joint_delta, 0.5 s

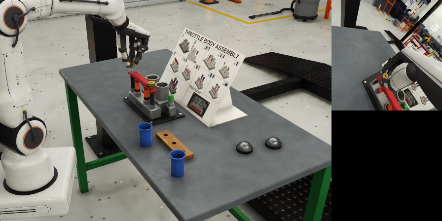R joints -48 -3 107 -5 44 -22, 407 449 191, 2 3 -100, 58 82 3, 19, tips 21 46 177, 34 85 178, 8 87 177, -15 60 79, -31 59 72. Torso joints 360. Base. Camera 401 -1045 764, 9 87 -48, 99 -10 0

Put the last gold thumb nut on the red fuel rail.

R501502505506492499485t501510497i498493498m500495498r500500500l501500501 B500500500
